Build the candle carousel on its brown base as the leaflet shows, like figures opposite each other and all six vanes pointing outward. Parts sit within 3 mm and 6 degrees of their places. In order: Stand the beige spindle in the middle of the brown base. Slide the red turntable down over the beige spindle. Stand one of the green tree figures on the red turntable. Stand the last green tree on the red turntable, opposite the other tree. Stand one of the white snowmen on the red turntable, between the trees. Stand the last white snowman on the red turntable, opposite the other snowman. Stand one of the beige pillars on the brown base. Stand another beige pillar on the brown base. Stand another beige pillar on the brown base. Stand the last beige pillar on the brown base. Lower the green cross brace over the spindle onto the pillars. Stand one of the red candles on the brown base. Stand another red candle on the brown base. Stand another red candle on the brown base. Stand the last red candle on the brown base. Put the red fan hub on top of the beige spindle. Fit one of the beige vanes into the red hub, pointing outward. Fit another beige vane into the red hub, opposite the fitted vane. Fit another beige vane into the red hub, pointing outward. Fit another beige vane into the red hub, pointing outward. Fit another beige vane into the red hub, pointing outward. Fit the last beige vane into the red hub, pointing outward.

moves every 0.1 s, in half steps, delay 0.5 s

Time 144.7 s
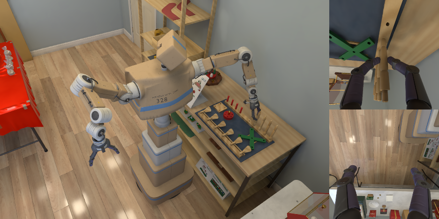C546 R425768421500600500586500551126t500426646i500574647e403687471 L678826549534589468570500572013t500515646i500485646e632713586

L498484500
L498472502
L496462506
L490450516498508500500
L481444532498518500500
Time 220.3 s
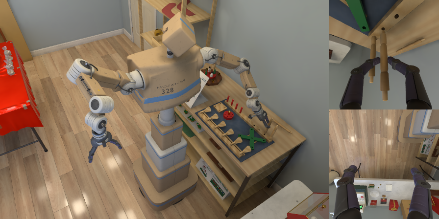C546 R433737408500600500586500552126t500426646i500574647e411656457 L690819526565574484524500597013t500515646i500485646e634736587

L464482620500476500500t500489495i500517493
L458486621500474500500t500487495i500519492
L452488617500474500500t500486494i500521490
L448490617500472500500t500485493i500524489
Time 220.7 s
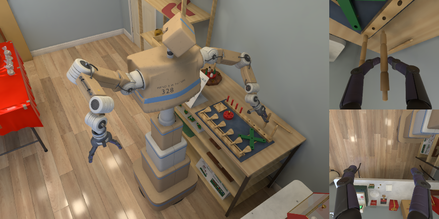C546 R433737408500600500586500552126t500426646i500574647e411656457 L688814537566574489516500599013t500515646i500485646e635729592

L444490615500472500500
L440492615500474500500
L438492613500474500500i500523489
L437490611500474500500t500487495i500520491
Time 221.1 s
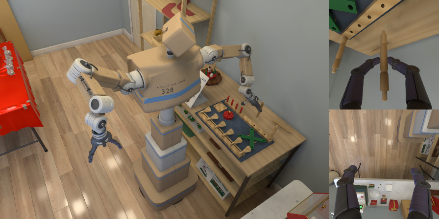C546 R433737408500600500586500552126t500426646i500574647e411656457 L681811562567574500499500600012t500514646i500485646e635715601

L435490609500474500500t500489496i500518493
L435490609502474500500t500491496i500515494
L434490613502474500500t500494497i500510496
L433490611500474500500
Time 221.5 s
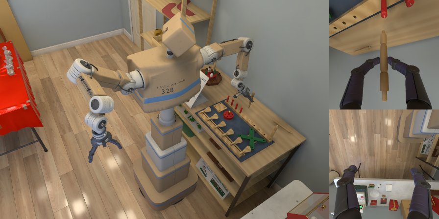C546 R433737408500600500586500552126t500426646i500574647e411656457 L669810585566574513481501598012t500514645i500486646e635704603

L431488607500474500500
L431486609500474500500
L435484607500476498500
L433484609500474498500
